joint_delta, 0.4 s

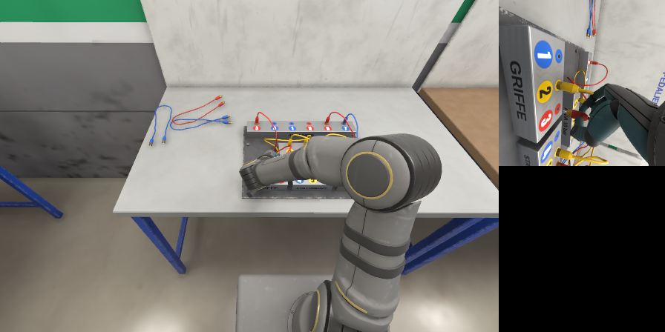R joints 17 26 46 125 -106 59 74, 498 49 84, 23 -70 -68, 97 26 6, 3, tips 13 27 90, 15 47 92, 5 37 53. Torso joints 524. Base. Head 0 50. Camera 17 159 652, 64 0 -77, 0 -100 0

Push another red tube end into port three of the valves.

R498509496500491501510497t502512494i502490493m500500500 B500500500
